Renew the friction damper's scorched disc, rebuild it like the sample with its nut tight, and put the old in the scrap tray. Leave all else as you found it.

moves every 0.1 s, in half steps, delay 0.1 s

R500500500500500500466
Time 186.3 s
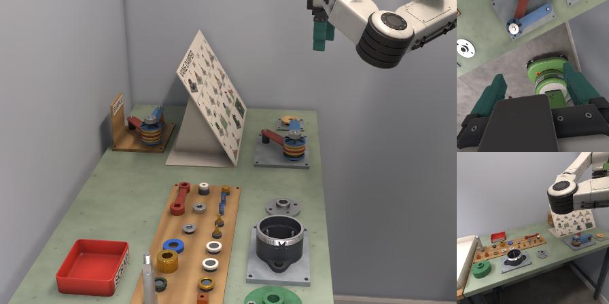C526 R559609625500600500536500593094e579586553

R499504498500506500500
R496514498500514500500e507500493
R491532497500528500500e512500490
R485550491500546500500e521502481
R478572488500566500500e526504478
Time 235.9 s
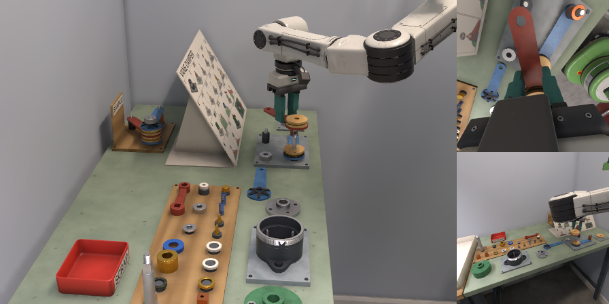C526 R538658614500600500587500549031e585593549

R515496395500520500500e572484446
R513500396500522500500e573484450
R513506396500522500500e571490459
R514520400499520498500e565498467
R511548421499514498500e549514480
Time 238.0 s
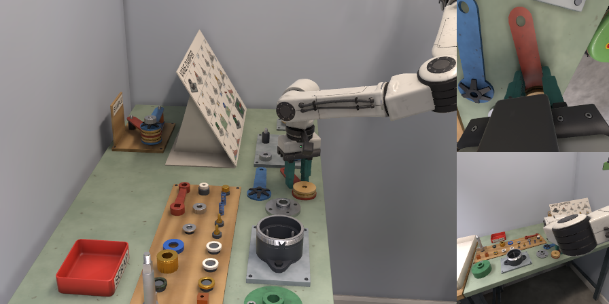C526 R542687582500600500596500529031e609605539

R500500500500502500510
R500500500500500500509
hold
hold
hold
hold
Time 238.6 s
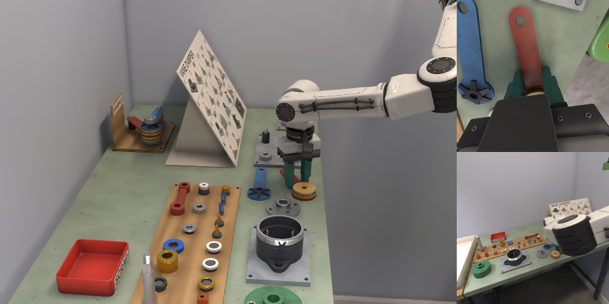C526 R541687582500600500596500528040e608605539

R502498499
R502490499
R501480502
R501466502
R500450500500500500527e498468489
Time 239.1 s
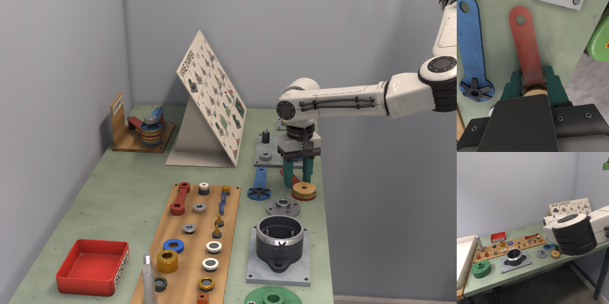C526 R542684582500600500596500528040e609603538

R500426500e498456487
R500408507500498500500e497450488
R501402531500492500500e486448493
R502408558502484499500
R502440592502478499500
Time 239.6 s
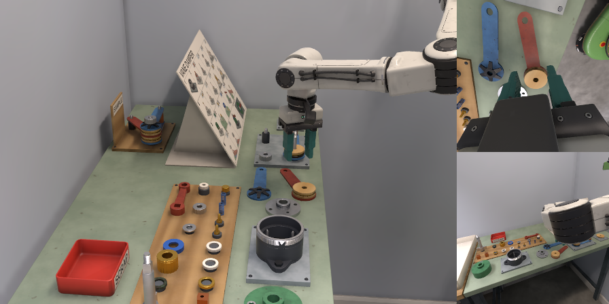C526 R542663586500600500595500532054e606591536

R504474612500472500500
R503500618500470500500
R502510606500472500500e431520547
R501518575500480500500e450518537
R501522542502490499500e475518524
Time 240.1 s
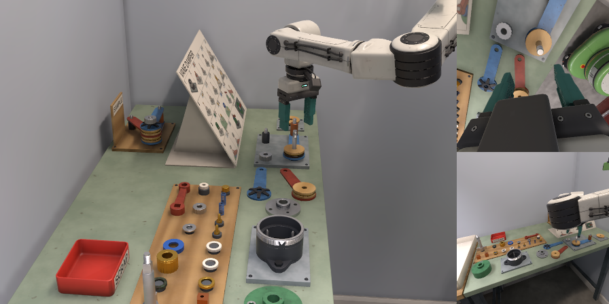C526 R543660615500600500583500555067e589594547

R501516516502496499500
hold
hold
hold
R500512500
